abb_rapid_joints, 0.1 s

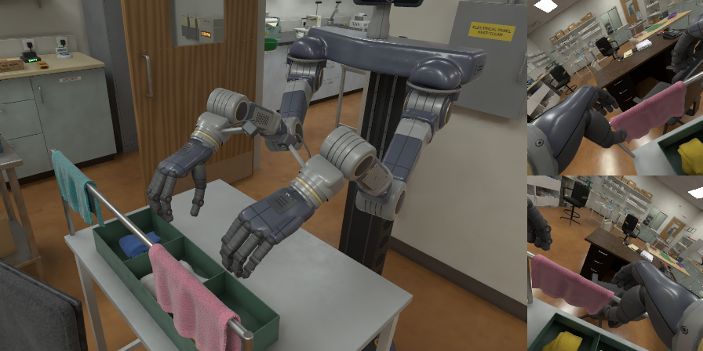R joints -30 74 17 43 -23 -63 20, 740 65 379, 25 20 -95, 97 0 25, 45, tips 15 17 124, 21 77 126, 4 77 125, -12 77 121, -27 79 110. L joints 11 66 0 59 21 -75 -7, 735 243 379, 24 -22 -95, -96 4 -26, 45, tips 15 -17 124, 21 -77 125, 4 -77 125, -13 -77 121, -27 -79 109. Torso joints 677. Base. Camera 1069 623 794, -62 -63 -46, -73 68 4
T_ROB_R: MoveAbsJ [-30.0,74.3,16.9,43.4,-23.2,-63.0,19.6], vmax, fine, tool0;
T_ROB_R: g_MoveTo 44.7;
T_ROB_R: Set_thumb [14.8,16.9,124.0];
T_ROB_R: Set_index [21.1,76.5,125.5];
T_ROB_R: Set_middle [3.7,76.7,125.1];
T_ROB_R: Set_ring [-12.2,77.0,121.1];
T_ROB_R: Set_little [-27.2,79.3,109.7];
T_ROB_L: MoveAbsJ [11.2,65.9,-0.3,59.0,21.1,-75.2,-7.1], vmax, fine, tool0;
T_ROB_L: g_MoveTo 44.8;
T_ROB_L: Set_thumb [14.7,-17.1,124.0];
T_ROB_L: Set_index [20.9,-76.9,125.4];
T_ROB_L: Set_middle [3.8,-77.0,125.3];
T_ROB_L: Set_ring [-13.0,-76.8,121.5];
T_ROB_L: Set_little [-27.4,-79.1,109.3];
Set_torso [677.5];
Set_base [0.0,0.0,0.0];

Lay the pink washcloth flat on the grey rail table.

T_ROB_R: MoveAbsJ [-28.5,78.8,16.1,33.4,-24.2,-57.4,22.5], vmax, fine, tool0;
T_ROB_R: g_MoveTo 44.9;
T_ROB_R: Set_thumb [15.0,17.5,124.0];
T_ROB_R: Set_index [21.1,76.6,125.5];
T_ROB_R: Set_middle [3.7,76.3,125.0];
T_ROB_R: Set_ring [-12.1,77.2,121.1];
T_ROB_R: Set_little [-27.3,78.6,109.7];
T_ROB_L: MoveAbsJ [10.9,69.1,-0.1,52.2,20.1,-70.4,-6.9], vmax, fine, tool0;
T_ROB_L: g_MoveTo 45.0;
T_ROB_L: Set_thumb [14.9,-17.7,124.0];
T_ROB_L: Set_index [20.8,-77.0,125.4];
T_ROB_L: Set_middle [3.9,-77.0,125.3];
T_ROB_L: Set_ring [-13.0,-76.9,121.5];
T_ROB_L: Set_little [-27.4,-79.2,109.3];
Set_base [-0.1,0.0,0.0];
